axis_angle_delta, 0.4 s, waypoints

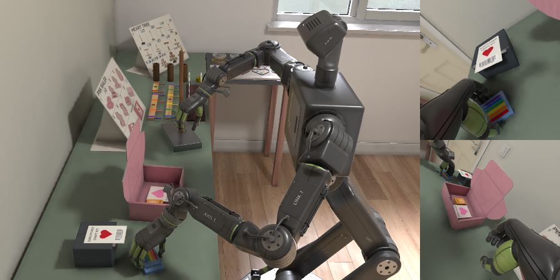R 441 -248 947, 11 8 -99, 80 58 13, 30, tips 15 24 124, 21 69 125, 4 70 125, -12 70 122, -28 72 109. L 530 287 795, 1 1 -100, -92 -40 -2, 51, tips 15 -12 124, 21 -78 126, 4 -78 125, -12 -78 122, -28 -77 110. Base. Camera 379 1283 1755, -1 -87 -49, -100 -1 4

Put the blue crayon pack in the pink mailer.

right gripper: 3.0; thumb: 0.0 0.0 0.0; index: 0.0 0.0 0.0; middle: 0.0 -0.1 0.0; ring: 0.0 0.0 -0.1; little: 0.0 0.0 0.0
left position: 0.0 0.0 0.7; rotation: -0.32 -0.14 0.93 0.6; gripper: 3.6; thumb: 0.0 -1.5 -0.2; index: 0.0 0.7 -0.1; middle: 0.0 0.5 -0.1; ring: 0.0 0.2 0.0; little: 0.0 0.3 0.0
